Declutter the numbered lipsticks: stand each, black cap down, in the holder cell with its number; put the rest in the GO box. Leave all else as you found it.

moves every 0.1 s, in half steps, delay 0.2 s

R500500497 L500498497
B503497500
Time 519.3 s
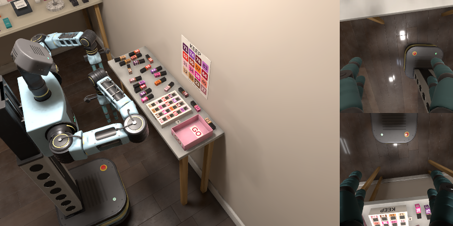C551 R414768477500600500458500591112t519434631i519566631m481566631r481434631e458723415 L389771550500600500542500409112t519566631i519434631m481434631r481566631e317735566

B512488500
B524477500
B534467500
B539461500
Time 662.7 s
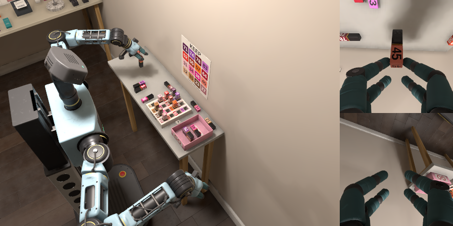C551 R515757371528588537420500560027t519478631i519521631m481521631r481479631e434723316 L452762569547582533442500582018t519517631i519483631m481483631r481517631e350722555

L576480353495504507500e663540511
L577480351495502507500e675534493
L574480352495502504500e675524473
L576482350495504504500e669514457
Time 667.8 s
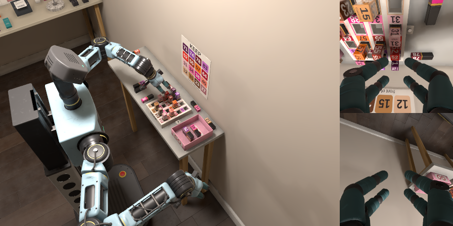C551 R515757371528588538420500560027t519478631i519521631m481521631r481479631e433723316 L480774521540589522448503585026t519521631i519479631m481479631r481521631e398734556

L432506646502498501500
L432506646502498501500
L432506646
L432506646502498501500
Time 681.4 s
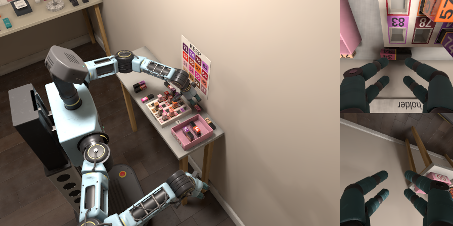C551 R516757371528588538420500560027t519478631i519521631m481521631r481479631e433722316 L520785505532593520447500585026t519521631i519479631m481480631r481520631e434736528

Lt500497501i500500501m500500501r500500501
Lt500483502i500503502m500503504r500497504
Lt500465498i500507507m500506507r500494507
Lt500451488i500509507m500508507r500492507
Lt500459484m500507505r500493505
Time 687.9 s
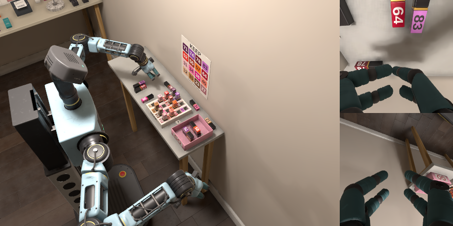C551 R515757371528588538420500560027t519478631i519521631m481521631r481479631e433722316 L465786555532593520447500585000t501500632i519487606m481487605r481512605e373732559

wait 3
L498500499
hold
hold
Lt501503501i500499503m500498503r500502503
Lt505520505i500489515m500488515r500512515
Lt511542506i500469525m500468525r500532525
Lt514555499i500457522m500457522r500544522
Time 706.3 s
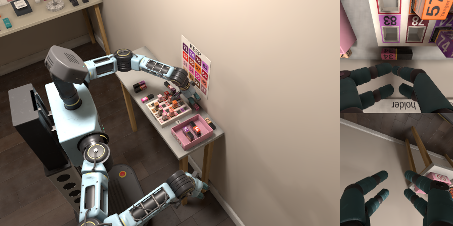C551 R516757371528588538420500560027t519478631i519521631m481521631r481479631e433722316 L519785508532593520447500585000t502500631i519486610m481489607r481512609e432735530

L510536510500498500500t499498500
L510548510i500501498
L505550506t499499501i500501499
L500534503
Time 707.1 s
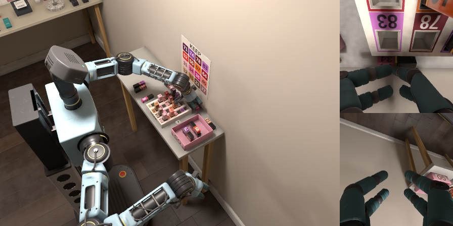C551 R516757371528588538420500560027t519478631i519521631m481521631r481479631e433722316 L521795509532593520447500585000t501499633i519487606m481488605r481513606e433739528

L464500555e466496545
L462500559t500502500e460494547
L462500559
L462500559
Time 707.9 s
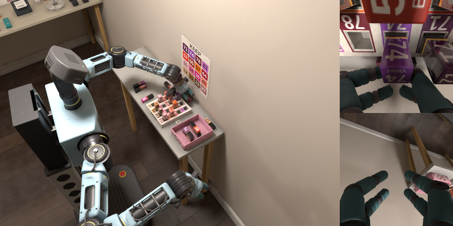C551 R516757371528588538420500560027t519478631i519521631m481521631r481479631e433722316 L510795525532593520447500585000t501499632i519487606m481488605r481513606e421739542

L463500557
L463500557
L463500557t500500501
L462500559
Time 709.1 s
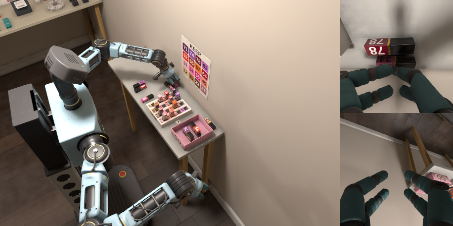C551 R515757371528588538420500560027t519478631i519521631m481521631r481479631e433723316 L493795553532593520447500585000t501498632i519487606m481488605r481513606e399737555

L463502557t500503501
L461502553
L458502546
L455502515
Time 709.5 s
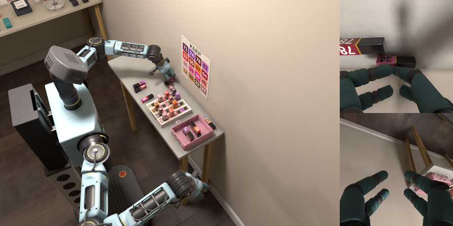C551 R515757371528588538420500560027t519478631i519521631m481521631r481479631e433723316 L486795564532593520447500585000t501499632i519487606m481488605r481513606e392736557

L453502484t500503501
L453502460
L452502450
L453502448
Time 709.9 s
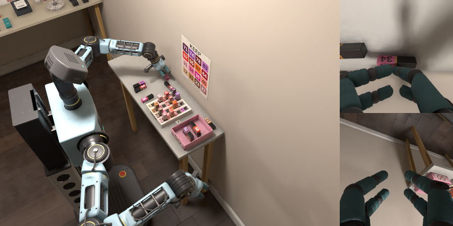C551 R515757371528588538420500560027t519478631i519521631m481521631r481479631e433723316 L479795568532592520447500585000t501500633i519487606m481488605r481513606e385735559

L453504448t501501500
L456504452
L461500455497500500500t501500500
L473484469
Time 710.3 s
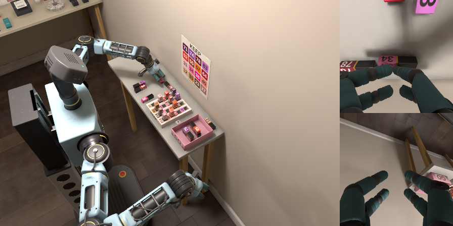C551 R515757371528588538420500560027t519478631i519521631m481521631r481479631e433723316 L471794560532592521446500584000t501501633i519487606m481488605r481513606e378734559

L485466482
L495452494t500499500
L497452498
L498468499t499498500
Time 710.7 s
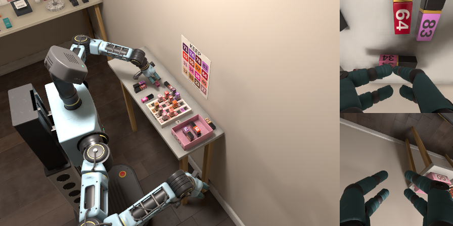C551 R515757371528588538420500560027t519478631i519521631m481521631r481479631e433723316 L466792554532593520446500584000t502501633i519487606m481488605r481513606e374733559

hold
L499496502
L499498502
hold
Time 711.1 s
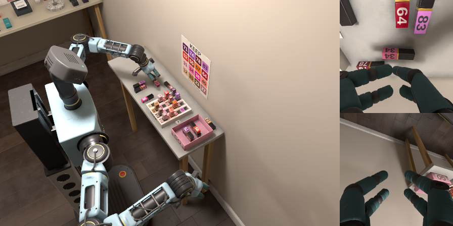C551 R515757371528588538420500560027t519478631i519521631m481521631r481479631e433723316 L466786554532593520446500584000t501500633i519487606m481488605r481513606e373732559

Lt500501499m500499500
Lt503507502i500495508m500494508r500505508
Lt508530506i500479521m500479522r500521521
Lt511551503i500459525m500459525r500541525
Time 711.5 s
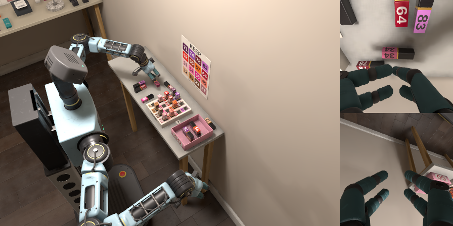C551 R515757371528588538420500560027t519478631i519521631m481521631r481479631e433723316 L466786554532593520446500584000t501500632i519487606m481487605r481513606e373732559

Lt512553497i500454517m500454517r500547517
Lt510537493
Lt506515496
Lt503508497i500492499m500493499r500507499
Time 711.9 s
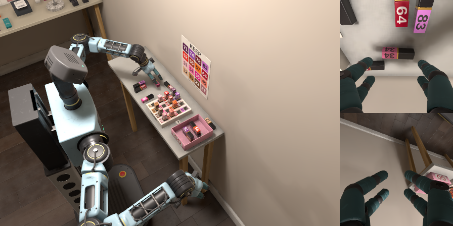C551 R515757371528588537420500560027t519478631i519521631m481521631r481479631e433723316 L466786554532593520446500584091t514553636i519446632m481446632r481554632e373732559

hold
L498500499500502500500t501498499i500506500m500506500r500494500
L502500497501514498500t501489499i500512500m500512500r500488500
L503500495501528498500i500512500m500512500r500489500
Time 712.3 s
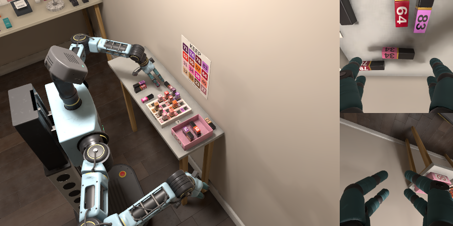C551 R515757371528588537420500560027t519478631i519521631m481521631r481479631e433723316 L466786554532593520447500584112t518565632i519434631m481435631r481566631e373732559

L506500492501540498500t500489499i500511499m500511499r500490499e490492500
L506500492501544498500t500488500i500511500m500511500r500490500e490490500
L509502491501546498500t500487500i500511500m500512500r500489500
L507502493500546497500t500487500i500512500m500512500r500488500
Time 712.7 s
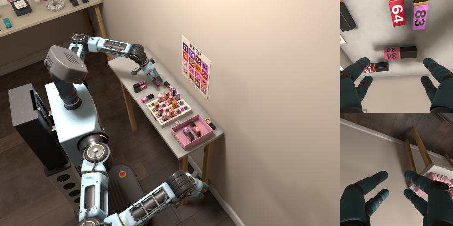C551 R515757371528588538420500560027t519478631i519521631m481521631r481479631e433723316 L467786553535592515461500592086t519551631i519449631m481449631r481552631e372731559

L506502492500546497500t500488500i500511500m500512500r500489500
L506500492501546496500t500488500i500511500m500512500r500489500
L506500492501546496500t500488500i500512500m500512500r500489500
L506500492500544497500t500488500i500512500m500512500r500488500
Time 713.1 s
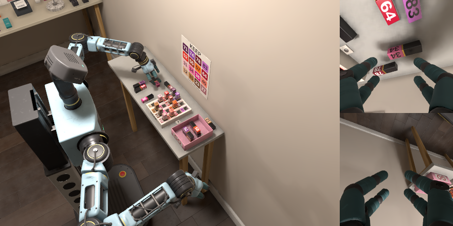C551 R515757371528588538420500560027t519478631i519521631m481521631r481479631e433722316 L468787552539592506484500599060t519537631i519460631m481461631r481541631e371730559

L506502492500544497500t500495500i500512500m500511500r500488500
L504502491500546497500t500496500i500506500m500505500r500494500
L504502491500546497500i500505500m500504500r500494500
L504500491500546497500t500497500i500504499m500504499r500495499
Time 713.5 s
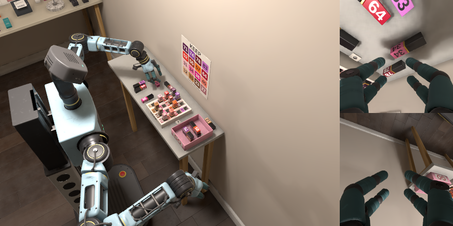C551 R515757371528588537420500560027t519478631i519521631m481521631r481479631e433722316 L470787550540591494514500599032t519523631i519475631m481476631r481526632e371731559

L504500491500546497500t500496499i500506498m500506498r500494498
L503500492500546497500t500499500i500501500m500501500r500498500
L503502492500546497500t500501500
L505502493500546497500m500498501
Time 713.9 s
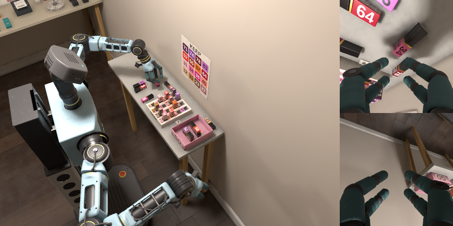C551 R515757371528588537420500560027t519478631i519521631m481521631r481479631e433722316 L470787548538591483540500592023t519519631i519480630m481481630r481520630e373731559

L505502493500544497500
L503502492498544499500
L502502494498544499500
L503500492497546498500e530502499
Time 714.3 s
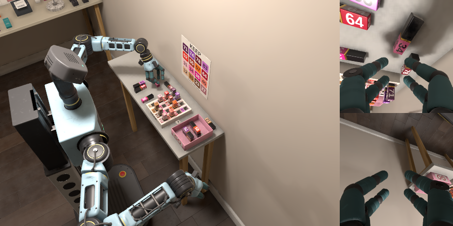C551 R515757371528588537420500560027t519478631i519521631m481521631r481479631e433722316 L471788547534590473563500578026t519521631i519479631m481479631r481521631e376733559

L502500494498544496500
L502500494498540499500
L501500496498528499500
L500500497500514500500
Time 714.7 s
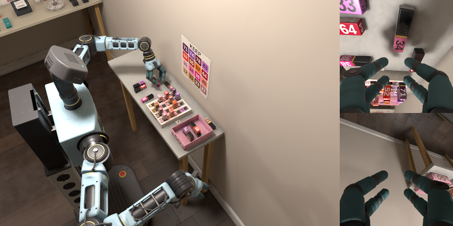C551 R515757371528588537420500560027t519478631i519521631m481521631r481479631e433723316 L472788546526589463581500558026t519521631i519479631m481479631r481521631e381734559

hold
hold
L497516508500502500500
L496534512501504498500
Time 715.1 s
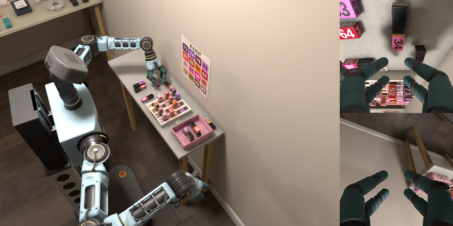C551 R515757371528588537420500560027t519478631i519521631m481521631r481479631e433723316 L472788545523589461586500550026t519521631i519479631m481479631r481521631e383734559

L498550510
L498550506
L496534502
L497516500500500500500
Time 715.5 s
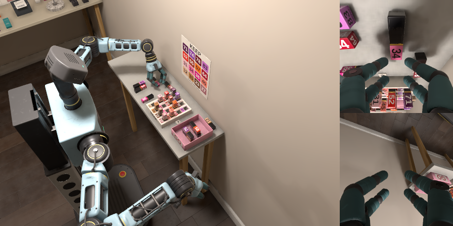C551 R515757371528588537420500560027t519478631i519521631m481521631r481479631e433723316 L472794547522589461587500549026t519521631i519479631m481479631r481521631e384736559

hold
L498500499
hold
hold
hold
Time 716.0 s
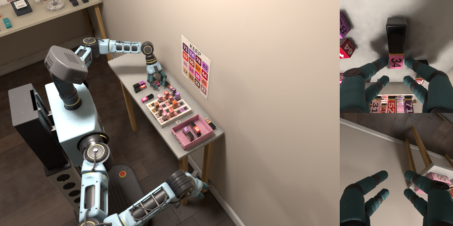C551 R515757371528588537420500560027t519478631i519521631m481521631r481479631e433723316 L472798547522589461587500549026t519521631i519479631m481479631r481521631e384737558

hold
L500498497
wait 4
Lt500496500i500505500m500505500r500494500
hold
Lt500496500i500505500m500505500
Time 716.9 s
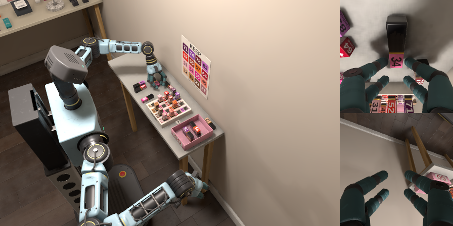C551 R515757371528588537420500560027t519478631i519521631m481521631r481479631e433723316 L472797546522589461587500549026t519521631i519479631m481479631r481521631e384737558

Lt500499500i500502499m500502499r500498499
Li500502499r500498499
Lt500499499m500501499
Lt500498500m500501500
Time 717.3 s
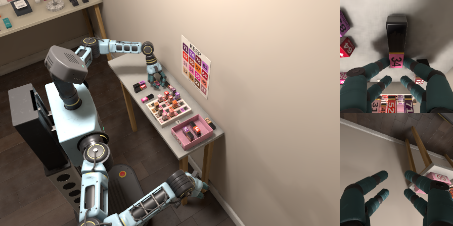C551 R515757371528588537420500560027t519478631i519521631m481521631r481479631e433723316 L472797546522589461587500549018t519517631i519483631m481484631r481515631e384737558

hold
Lt500499500i500502500
hold
hold
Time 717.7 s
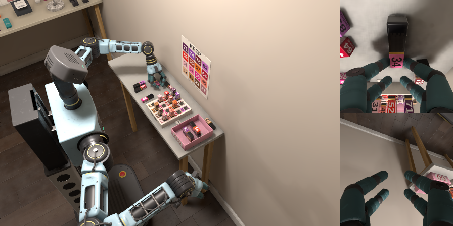C551 R515757371528588537420500560027t519478631i519521631m481521631r481479631e433723316 L472797546522589461587500549018t519517631i519483631m481485630r481514631e384737558

L497472500
L497440500
L497406500
L500386497
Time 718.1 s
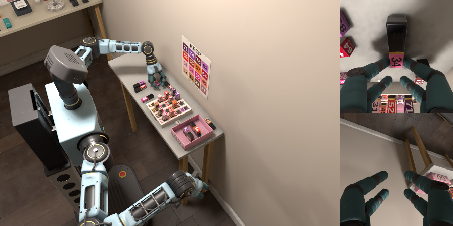C551 R515757371528588537420500560027t519478631i519521631m481521631r481479631e433723316 L472797546522589461587500549018t519517631i519483631m481485630r481514630e384737558

L501380484498500499500e502464504
L506384467
L511398442496500499500
L517414417494498498500
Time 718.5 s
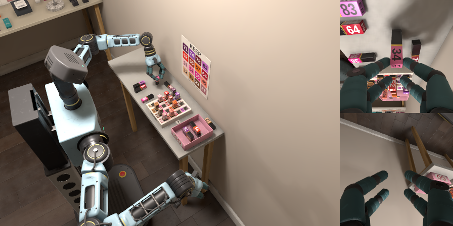C551 R515757371528588537420500560027t519478631i519521631m481521631r481479631e433723316 L472779546523589461587499549018t519517631i519483631m481485630r481514630e383732559

L519434399494498498500
L524446390493496495500
L523456384
L524464382492496497500e539490493
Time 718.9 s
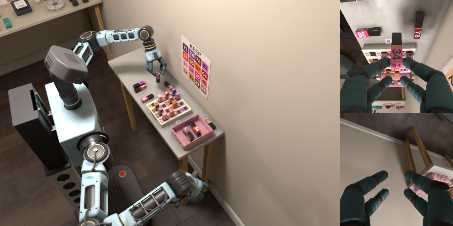C551 R515757371528588537420500560027t519478631i519521631m481521631r481479631e433723316 L475764534524588459587500550018t519517631i519483631m481485630r481514630e386728559

L524480382492496497500
L522498388492496497500
L516524414
L509542445
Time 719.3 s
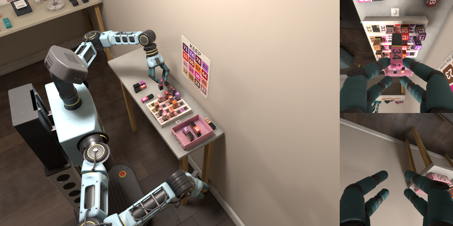C551 R515757371528588537420500560027t519478631i519521631m481521631r481479631e433722316 L479757514526586457585500552018t519517631i519483631m481485630r481514630e393727558

L503538475497500498500
L499522492
hold
hold
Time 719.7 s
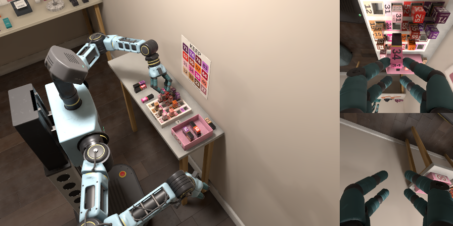C551 R516757371528588538420500560027t519478631i519521631m481521631r481479631e433722316 L482762502527585455585500553018t519517631i519483631m481485630r481514630e397729557

hold
L500518500
L500534500
L500546500
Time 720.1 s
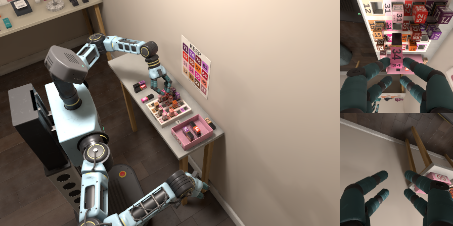C551 R515757371528588538420500560027t519478631i519521631m481521631r481479631e433722316 L482763502528585455585500553018t519517631i519483631m481485630r481514630e397730557

L499546502
L497544500
L496540502
L495540504e494506501
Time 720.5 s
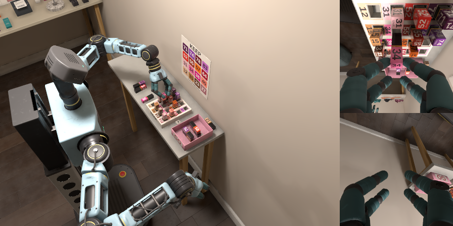C551 R516757371528588538420500560027t519478631i519521631m481521631r481479631e433722316 L482770502528585455585500553018t519517631i519483631m481485630r481514630e397732556

L495540507
L497540505
L496536502
L497524500
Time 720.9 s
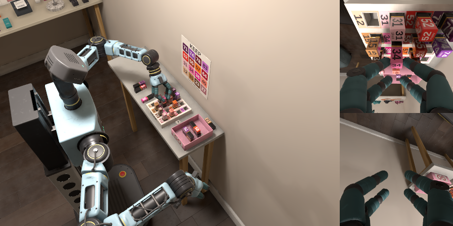C551 R516757371528588538420500560027t519478631i519521631m481521631r481479631e433722316 L482777502528585455585500553018t519517631i519483631m481485630r481514630e396734557

L497512500
hold
hold
hold
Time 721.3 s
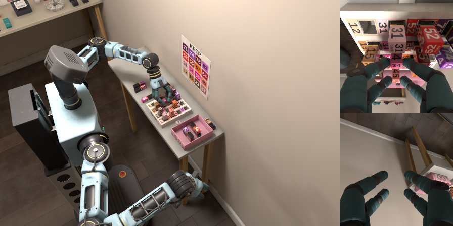C551 R516757371528588538420500560027t519478631i519521631m481521631r481479631e433722316 L482782502528585455585500553018t519517631i519483631m481485630r481514630e395736556

Li500501500
Lt500501500i500499500
Lt500502500i500498500m500498500r500502500
Lt500504500i500496500m500496500r500504500
Lm500496500r500504500
Lt500502500m500496500r500505500
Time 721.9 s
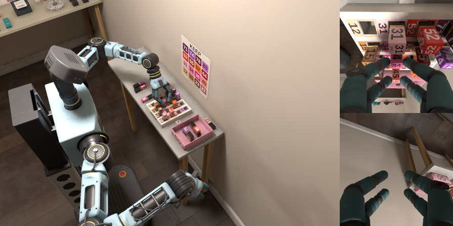C551 R516757371528588538420500560027t519478631i519521631m481521631r481479631e433722316 L482782502528585455585500553021t519519631i519482631m481485630r481515630e395736556

L497498500
hold
L497480500500498500500
L496448502500496500500
